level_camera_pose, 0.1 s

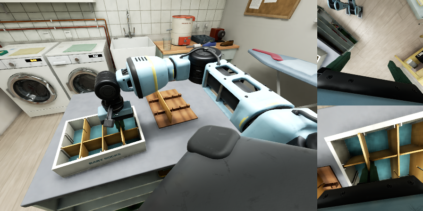R -154 401 315, 0 100 0, -94 0 -34, 3. L -433 177 -201, 0 100 0, -69 0 -72, 110. Base. Head -46 41. Camera 468, 0 65 76, 100 0 0
R461600329500600500406500466003 L392544200500600500431500428110 B500500500 E500500

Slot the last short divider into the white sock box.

R461602329500600501406500466000
